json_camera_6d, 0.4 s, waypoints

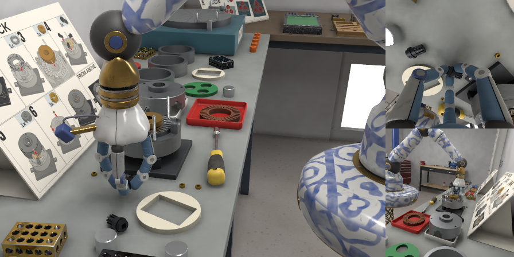R -115 94 726, -1 91 42, 4 -42 90, 14, tips 0 -12 146, 16 9 146, -13 7 146. Base. Camera 426, 0 -91 -42
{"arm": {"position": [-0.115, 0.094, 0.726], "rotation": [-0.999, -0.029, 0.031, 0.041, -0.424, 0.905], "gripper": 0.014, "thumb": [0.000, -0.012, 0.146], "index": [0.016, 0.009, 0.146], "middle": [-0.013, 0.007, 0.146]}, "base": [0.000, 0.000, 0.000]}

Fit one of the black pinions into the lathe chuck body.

{"arm": {"position": [-0.115, 0.021, 0.704], "rotation": [-0.736, 0.273, -0.620, -0.677, -0.317, 0.664], "gripper": 0.000, "thumb": [0.000, -0.004, 0.142], "index": [0.002, 0.002, 0.139], "middle": [0.000, 0.000, 0.139]}, "base": [0.000, 0.000, 0.000]}
